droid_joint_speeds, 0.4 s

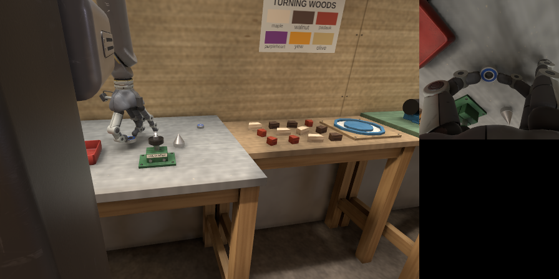R joints 12 60 3 97 -13 27 27, 596 -93 849, 0 0 -100, 78 -63 0, 31, tips 0 -29 158, 30 108 171, 0 26 160, -30 111 168. Torso joints 924. Camera -229 -138 1169, 88 -27 -38, -28 -96 2

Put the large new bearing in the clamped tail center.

[0.15, -0.57, -0.03, 0.51, 0.07, 0.08, -0.01, 0.89, 0.000, 0.000, 0.000, 0.000, -0.003, 0.001, 0.000, 0.000, 0.000, 0.000, -0.024, 0.016, 0.000]
